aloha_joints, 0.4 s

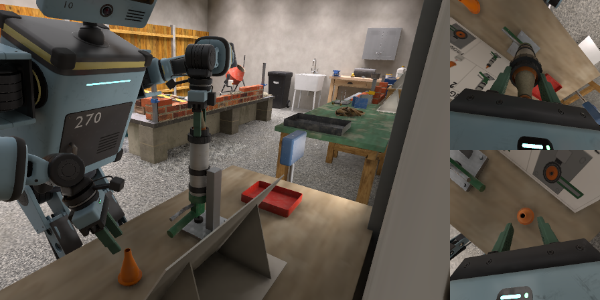R joints 104 71 -112 138 -133 51 -141, 371 -236 129, 32 28 -91, 65 -76 0, 50. L joints 130 28 -93 111 -76 88 -81, 424 77 335, 0 -1 -100, -29 96 -1, 55. Torso joints 427. Base. Camera 815 -638 558, -37 87 -33, 91 41 4
[2.268, 0.482, -1.626, 1.937, -1.323, 1.544, -1.407, 0.50, 1.814, 1.242, -1.948, 2.404, -2.318, 0.895, -2.464, 0.46, 0.427, 0.000, 0.000, 0.000]

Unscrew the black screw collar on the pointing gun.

[2.277, 0.487, -1.635, 1.945, -1.320, 1.535, -1.214, 0.41, 1.814, 1.241, -1.948, 2.405, -2.319, 0.897, -2.462, 0.46, 0.427, 0.000, 0.000, 0.000]
